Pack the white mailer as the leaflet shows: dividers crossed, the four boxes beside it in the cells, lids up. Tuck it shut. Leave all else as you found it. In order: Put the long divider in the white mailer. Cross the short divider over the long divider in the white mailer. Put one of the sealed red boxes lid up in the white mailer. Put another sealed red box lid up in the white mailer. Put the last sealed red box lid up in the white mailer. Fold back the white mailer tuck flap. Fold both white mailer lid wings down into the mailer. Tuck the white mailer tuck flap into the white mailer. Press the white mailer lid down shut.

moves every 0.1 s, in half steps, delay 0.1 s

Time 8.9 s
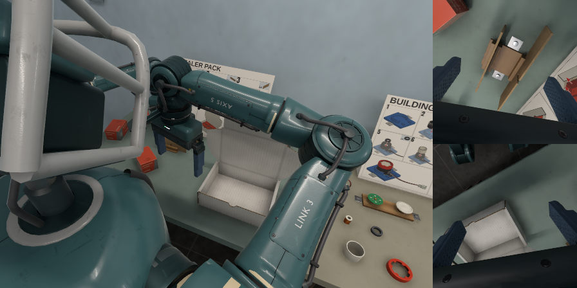C540 R480598350500600500421500561110e546556317 L455628433510599489522509597110e384585402

L526486522516522512500e541468509
L519488518511516508500e533472506
L512490511509510505500
L506494506506506503500
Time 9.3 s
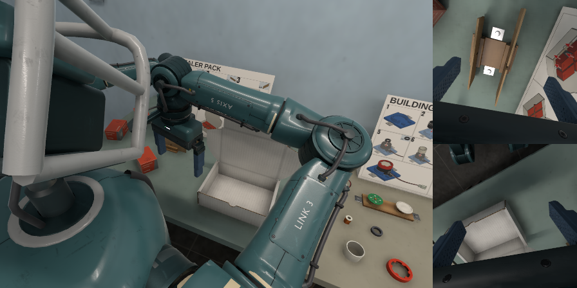C540 R480598350500600500421500561110e546557317 L461625437501600499537501593110e394577404

hold
hold
hold
R518502490500510506460 L500500500500500500460
R539502479497520511460 L500500500500500500460
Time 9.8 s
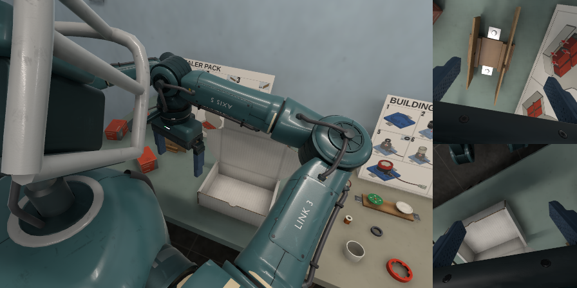C540 R480598349500600500421500561110e548557316 L461624437500600500538500593110e394577405

R552502472498526517460 L501500499500500500460
R557502469496530518460 L500500500500500500460
R560504466496530518460 L500500500500500500460
R560504466498532520460 L500500500500500500460
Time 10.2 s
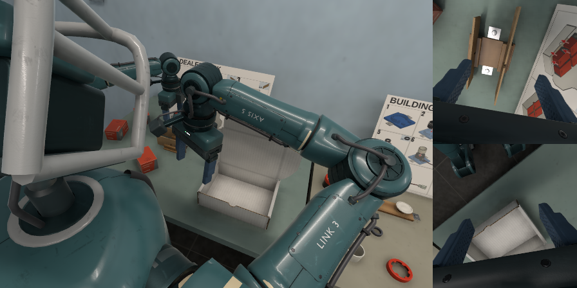C540 R490598344489599499434493574081e559562307 L461624437500600500538500592080e394577405

R560502466496532518460 L500500500500500500460
R562502468496530518467 L500500500500500500463
R559502468498530517500
R562502468498532517500
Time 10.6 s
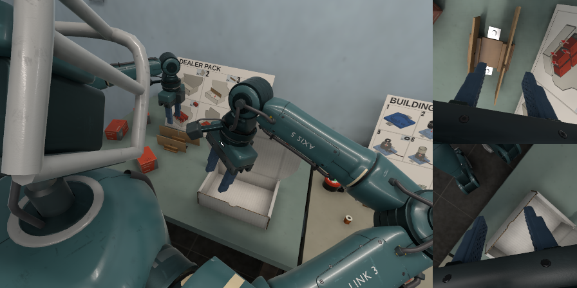C540 R503599336475597502455486588045e571569289 L461624437500600500538500592044e394577405

R562502468496530518500e529526400
R562502468498530520500
R562502468498530520500
R563502469496532518500
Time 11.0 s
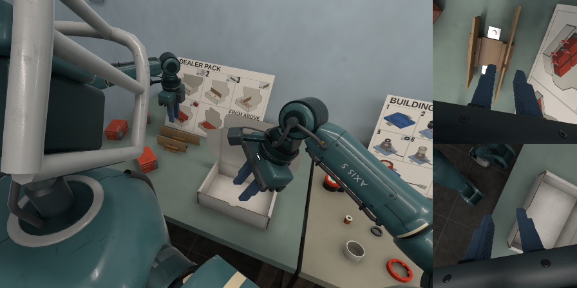C540 R517600329462592508479483596030e578575268 L461624437500600500538500592025e394577405

R562502470496532518500
R562502470496530518500
R563502469496530518500
R563502469496530518500
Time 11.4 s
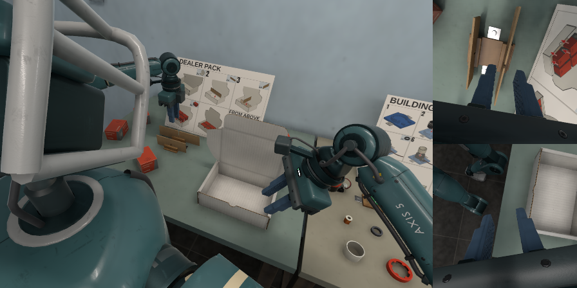C540 R532600322450585518508484598030e577582243 L461624437500600500538500592025e394577405

R563502469498530517500
R562502470498530517500
R564502470496532518500
R564502470496532518500
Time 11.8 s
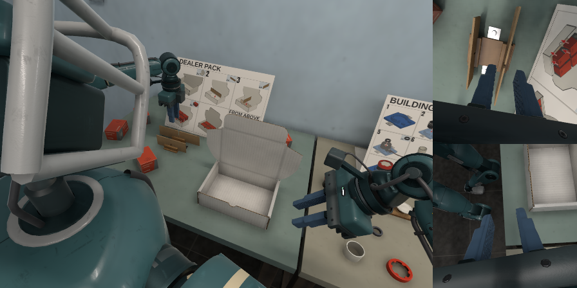C540 R544600315445579527530488595030e573583230 L461624437500600500538500592025e394577405

R564500470498530520500
R563502472499530518500
R555502475497526514500
R541502481497520511500
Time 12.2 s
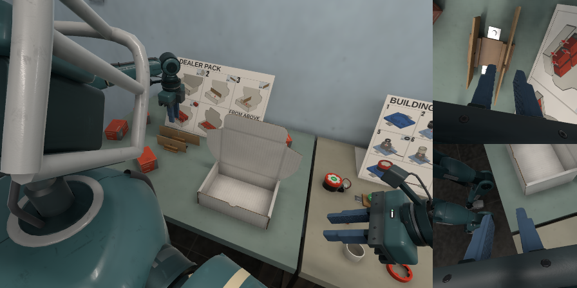C540 R559601309442571539552496585030e567583220 L461624437500600500538500592025e394577405

R524500490499512507500
hold
hold
hold
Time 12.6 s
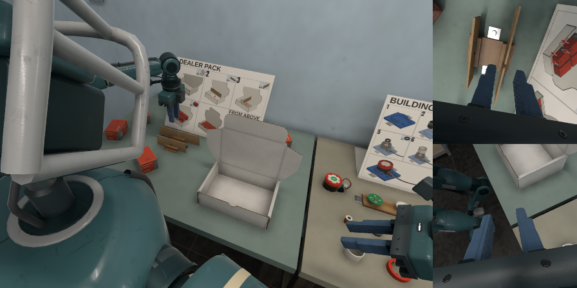C540 R564601306442568545561500580030e565583217 L461624437500600500538500592025e394577405

hold
hold
R499500501
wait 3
L504516498
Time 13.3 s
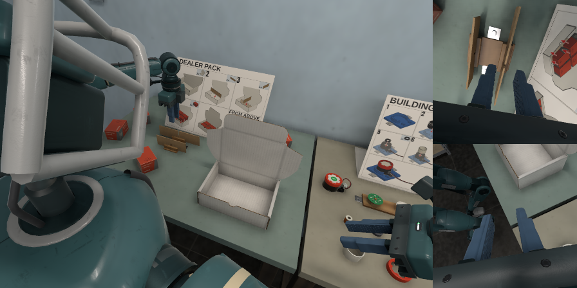C540 R564601306442568544560500580030e566583217 L461624437500600500538500592025e394577405

L510532498
L513546495499500501500
L514552497
L510550498
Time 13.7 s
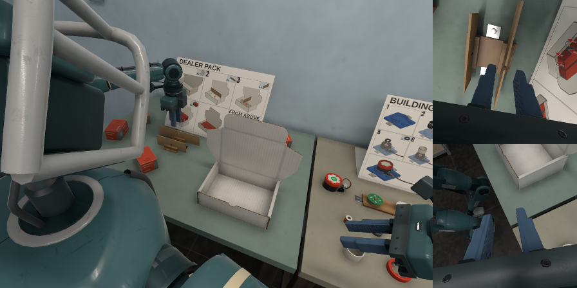C540 R564601306442568544560500580030e566583217 L463630437500600500538500592025e395579405

L506542500
L501536499
L501530499
L500516500
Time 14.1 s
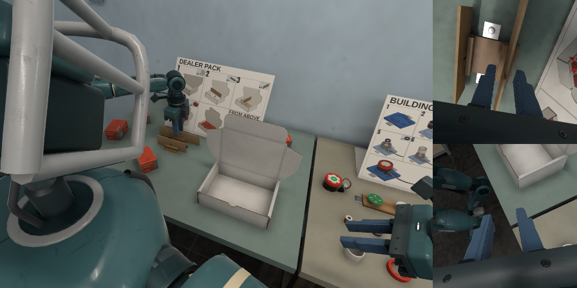C540 R564601306442568544560500580030e566583217 L465640437500600500538500593025e397583405

hold
hold
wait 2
L500500500500500500475
hold
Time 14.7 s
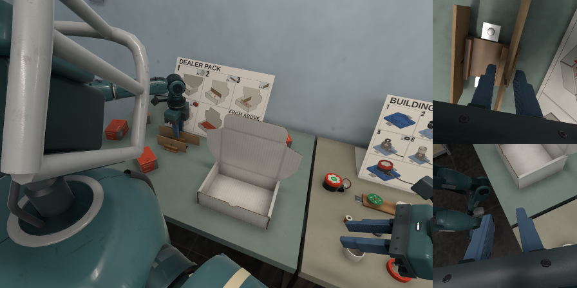C540 R564601306442568544560500580030e566583217 L465642437500600500538500593025e397584405

hold
hold
hold
hold
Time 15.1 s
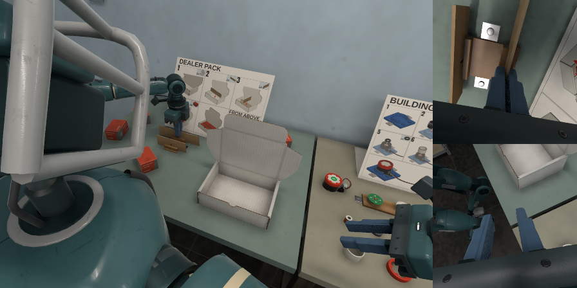C540 R564601306442568544560500580030e566583217 L465642437500600500538500593003e397584405

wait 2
L499480499
L500456497
R500500500 L500432494e499470499
L501424484e497462497
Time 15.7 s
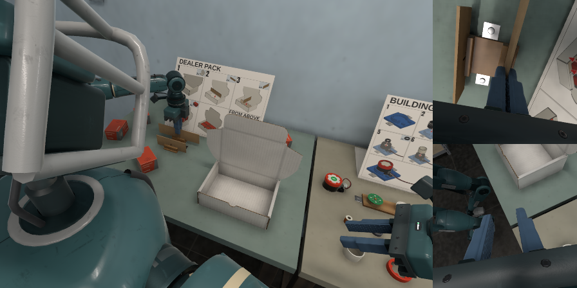C540 R564601306442568544560500580030e566583217 L465638437500600500538500593002e396583405

L502438452
L501460418
L501474398
L502480394499498499500
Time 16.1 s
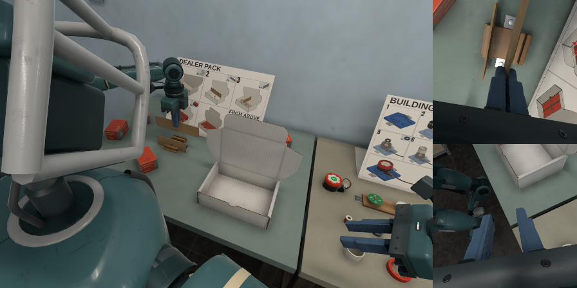C540 R564601307442568544560500580030e566583217 L465625426500600500538500592002e394577404

L503484390
L503484390
L505484391e508484500
L509486392e520480502
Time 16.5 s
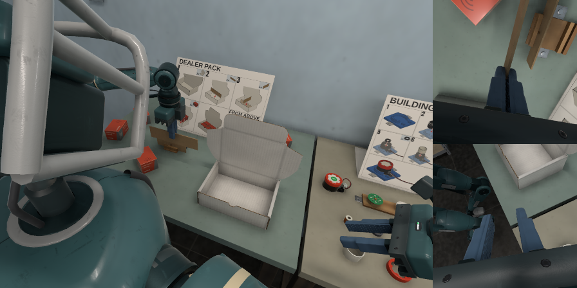C540 R564601307442568544560500580030e566583217 L465621403500600500537500593002e391576404

L523490395e544482506
L543492403e569482508
L566498417e593482507
L585504432e609486502
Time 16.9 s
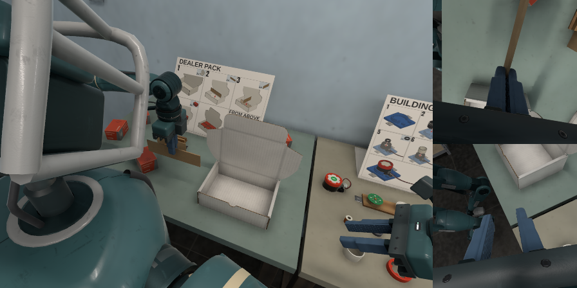C540 R564601307442568544560500580030e566583217 L470618380500600500537500593002e400571405

L597510454e612492493
L605514468e607496486
L606514477
L608514479
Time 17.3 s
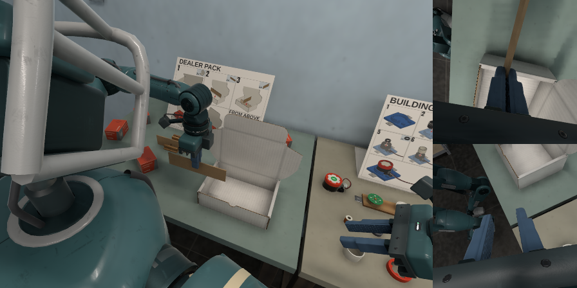C540 R564601307442568544560500580030e566583217 L493620368499600500537501593002e430569402

L607516481
L599516484
L578512488
L555508492
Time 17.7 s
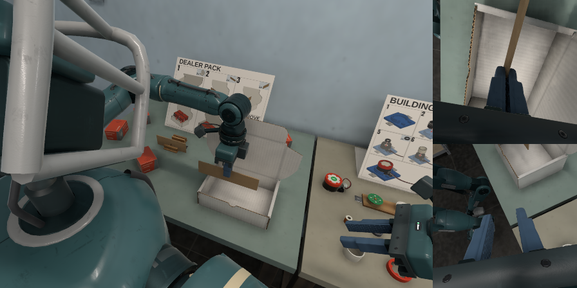C540 R564601307442568544560500580030e566583217 L513623364499600499537501593002e446571396

L528504497
hold
L501500501
hold
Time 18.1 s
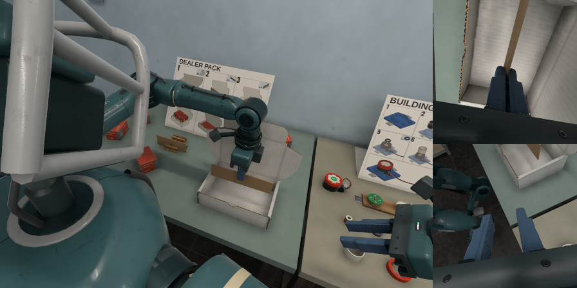C540 R564601307442568544560500580030e566583217 L520624363500600499537501593002e452572393

L501502501
L503518508
L505536513e501512501
L505546513500502500500
L504548510
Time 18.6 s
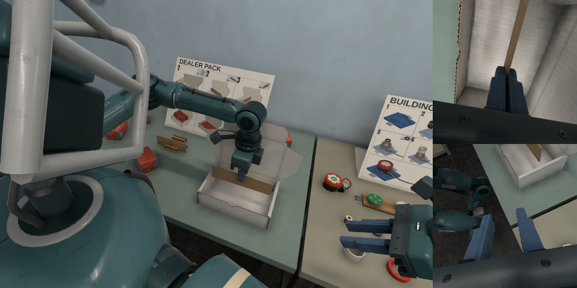C540 R564601307442568544560500580030e566583217 L521629365500600499537501593002e452575393

L502548504
L501544501
L500534500
L500522500
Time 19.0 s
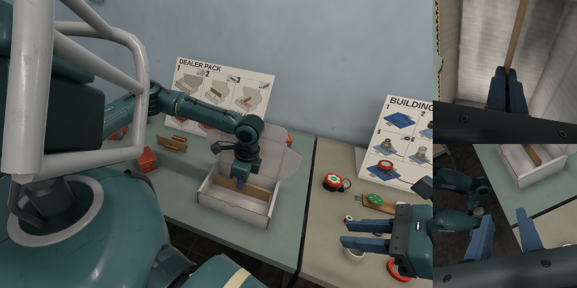C540 R564601307442568544560500580030e566583217 L522639366500600499538501592002e452580393

L499516499
L500514500
L500510500
hold
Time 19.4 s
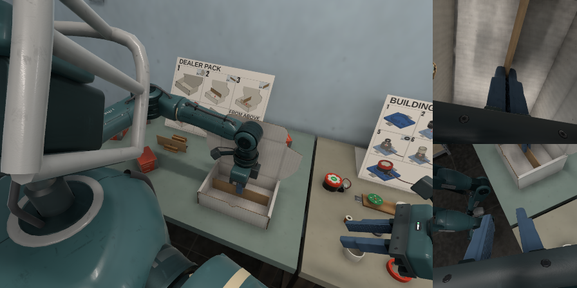C540 R564601307442568544560500580030e566583217 L522643366500600499538501592002e452581394

hold
L500500500500500500500
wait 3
L500500500500500500523
hold
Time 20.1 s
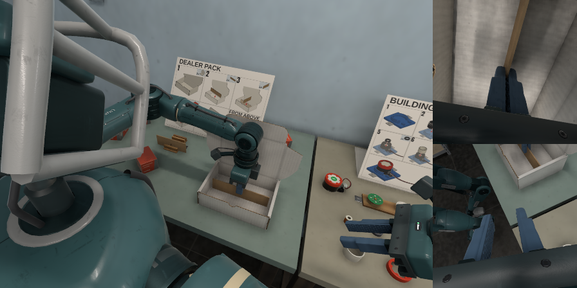C540 R564601307442568544560500580030e566583217 L522643366499600500538501592002e453581393

hold
hold
hold
hold
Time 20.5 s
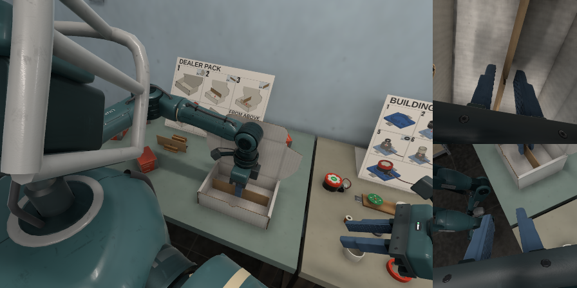C540 R564601307442568544560500580030e566583217 L522643366499600500538501592025e453581393

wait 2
L501482501
L497462500499500499500
L484450496
R499502501 L467450491
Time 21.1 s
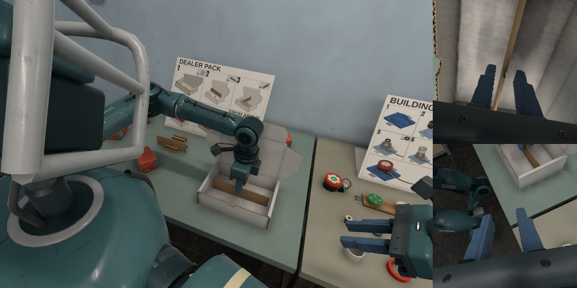C540 R564601306442568544560500580030e566583217 L521637366500600499538501592025e452580394

R490508516500498500500 L439456483
R480518536500494500500 L416466475
R470526554500490500500 L406472474e434476528
R463532567500490500500 L403474477e433474524
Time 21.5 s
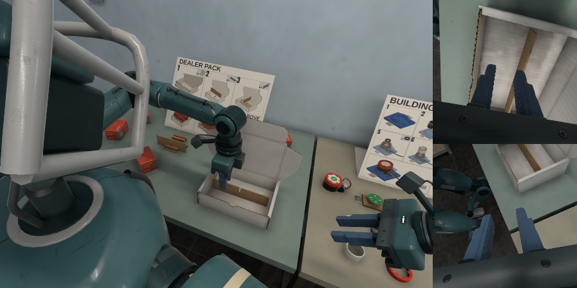C540 R561603312440568543558500582030e567584219 L506628361500600500538500592025e443575398

R458538573500490500500 L402474492
R458540576500490500500 L404476511
R458540579500488500500 L413480539
R456538577500488500500 L425486564
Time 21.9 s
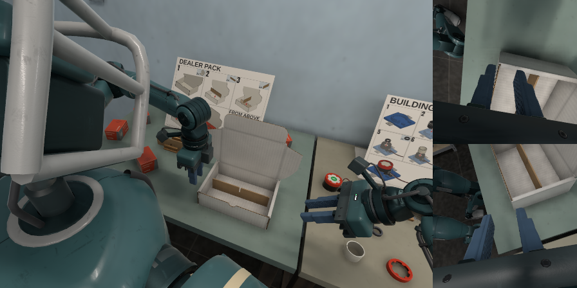C540 R552612328437568537551500586030e574587233 L486623361501600500538500592025e426571403

R456538577500490500500 L442494583
R458538576500490500500 L455498593
R461538573500490500500e507514582 L464500598
R463534567501490499500 L467500598
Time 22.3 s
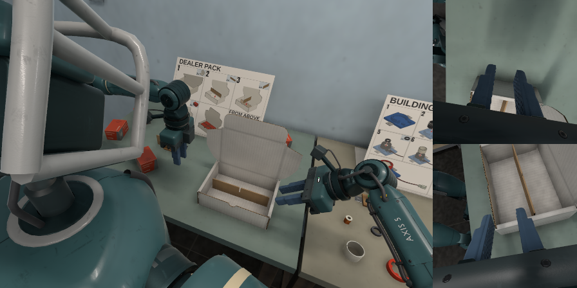C540 R543620345434568531543501590030e578592252 L474622380500600499538501592025e405573406

R470528554501492499500 L464502598
R480520536501496501500 L464504596e453504491
R490508519 L462506594
R497502506 L458506593
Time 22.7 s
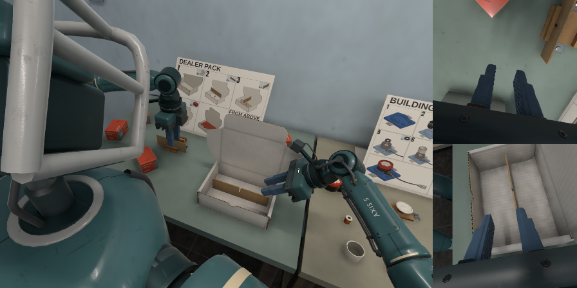C540 R537626356432568528538500593030e578595266 L465622404500600499538501592025e390576404

R500500500501500499500 L455506590501498501500
R501500499 L456506583
L466506564
L474506544
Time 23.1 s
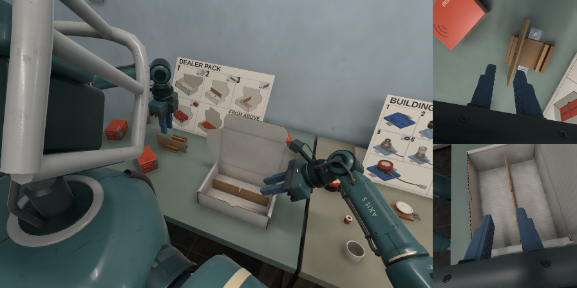C540 R537626356432568528538500593030e578595266 L456623420500600499538501593025e385578402

L486504523
hold
hold
hold
hold
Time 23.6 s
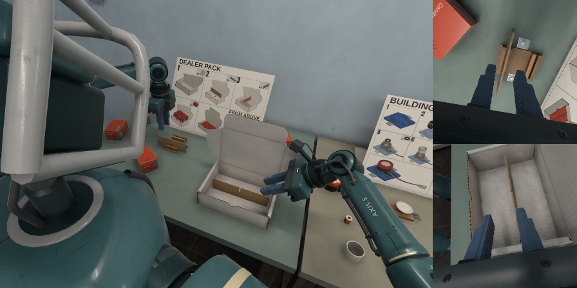C540 R537626356432568528538500593030e578595266 L454624424500600500538500593025e383579402

hold
hold
R501500499
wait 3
R507518507500500503500 L514514494497500494500
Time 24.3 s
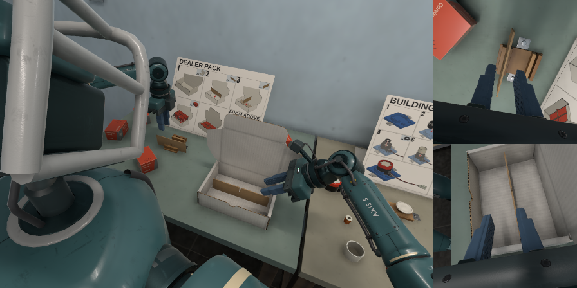C540 R537626356432568528538500593030e578595266 L454624424500600500538500593025e383579402

R513538512 L529530489495500487500
R507548515502502504500 L539544488493500482500
R495544514502502504500 L542548485491500480500e501518501
R483536514 L531548488493500485500e501516501
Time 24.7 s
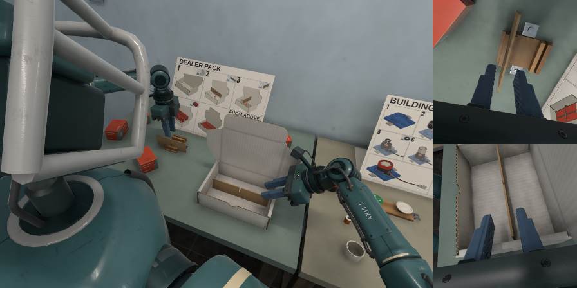C540 R539634358431566529539500592030e577598267 L461631422510599495537500593025e384582402

R476530513 L518546493497502492500e500514500
R473526510 L507542496498500496500e499510499
R478520509 L503532497500500497500e497510497
R487512505 L500518500
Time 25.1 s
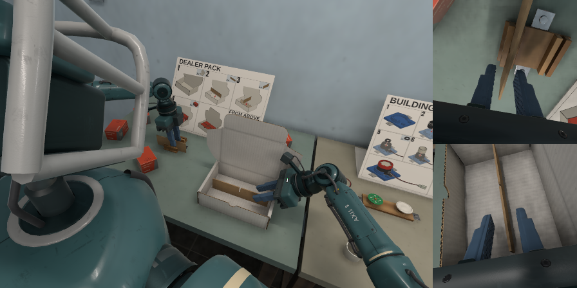C540 R533640361430566529539500592030e576602271 L464642420516598493538500593025e384585402

R496506502
hold
R500500500
R500500500500500500470 L500500500500500500475
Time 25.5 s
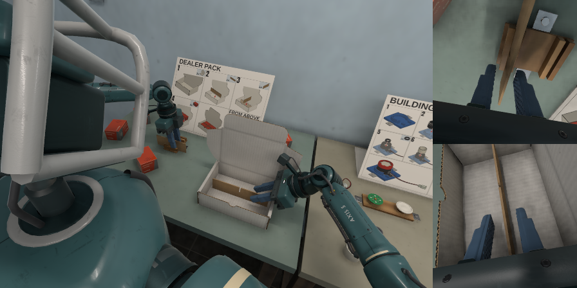C540 R533641361430566529539500592030e576602271 L464642421516598493538500593025e384585402

hold
hold
hold
hold
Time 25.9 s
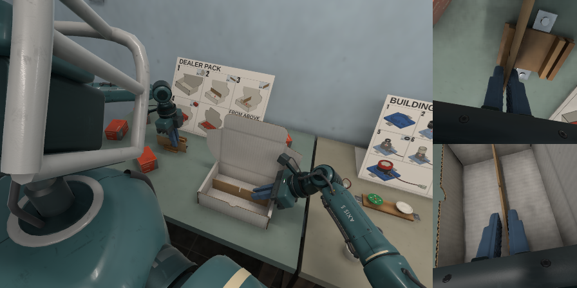C540 R533641361430566529539500592006e576602271 L464642421516598493538500593003e384585402

hold
hold
hold
L499482499
L500462497499498501500
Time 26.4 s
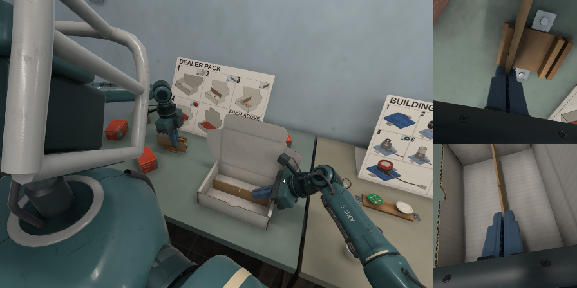C540 R533641361430566529539500592002e576602271 L464641421516598493538500593002e384585402

L503448489500486500500
L508450477500474500500
L515460459500468500500
L523472439500464500500
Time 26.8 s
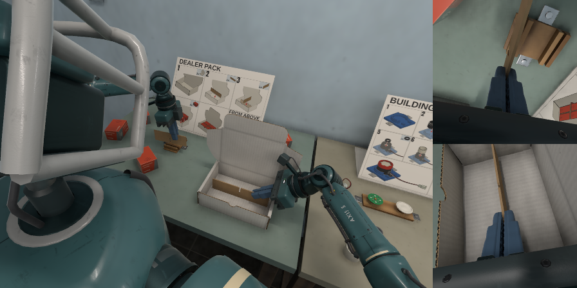C540 R533641361430566529539500592002e576602271 L465632417517598495525500597002e383583402

L525476430500464500500
L525478427499464499500e516480504
L527478429499464499500
L525478430500464500500
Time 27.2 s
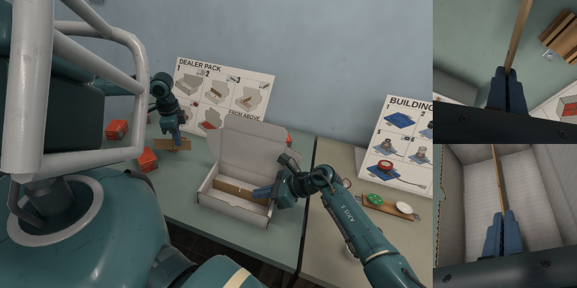C540 R533641361430566529539500592002e576602271 L471626402518598500498500600002e386579403

L527480432500464500500
L530480434499464499500
L533484440499466499500
L538488445500464500500
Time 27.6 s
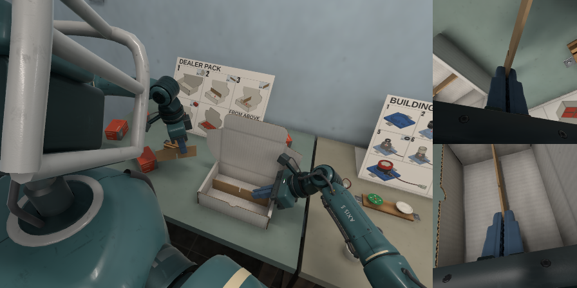C540 R533641361430566529539500592002e576602271 L477622387517598505471500596002e394575404

L544492451500464500500
L549494458499464499500e574476498
L553498465499464499500
L559500470500464500500
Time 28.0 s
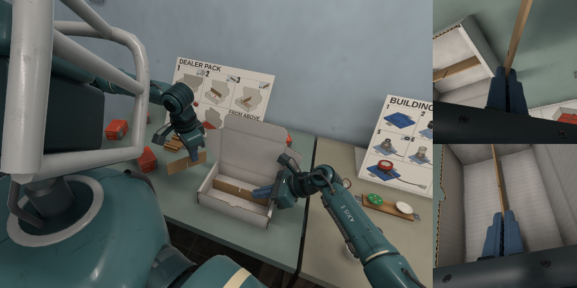C540 R533641361430566529539500592002e576602271 L487620377515598509447500585002e410571405

L565506479500464500500
L569508486500464500500
L572512489500466497500
L575512491500466497500
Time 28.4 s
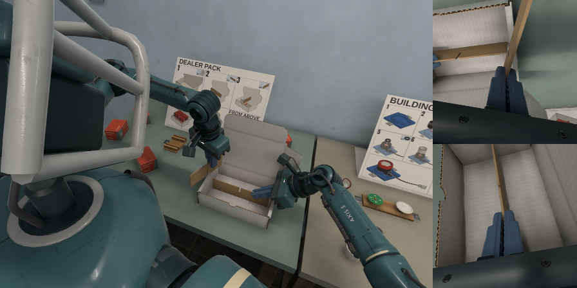C540 R533641361430566529539500592002e576602271 L501622373511599513426500567002e428569403

L578514494501464499500
L575514494501466499500e574498466
L564516494501470499500
L551518496500476497500
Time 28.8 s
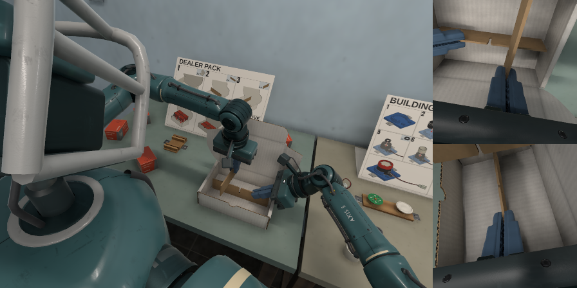C540 R533641361430566529539500592002e576602271 L518625371508598516411500545002e445569396

L530522498499488499500
L510522501500496500500
L501514501
hold
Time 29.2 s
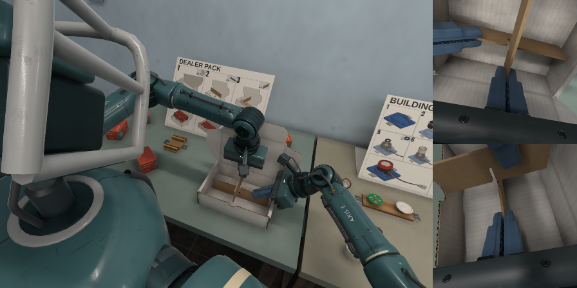C540 R533641361430566529539500592002e576602271 L523629371507598516407500537002e451572393

hold
hold
L500502500
L500506503500502500500
L500510503
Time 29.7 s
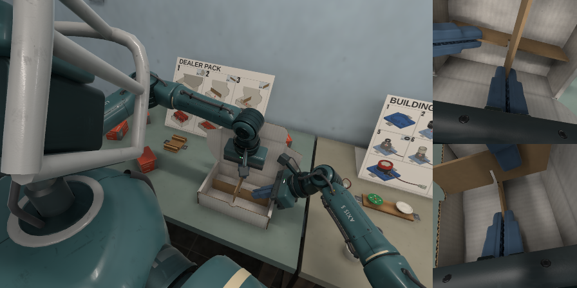C540 R533641361430566529539500592002e576602271 L523630371507598516407500537002e452572393

L500510503
L500510500
L500512500
L500512500
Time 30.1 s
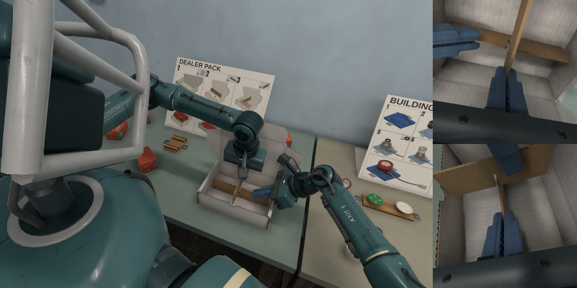C540 R533641361430566529539500592002e576602271 L523632371507598516407500538002e452573393

L500510500
L501510499
L501512499
L500512500
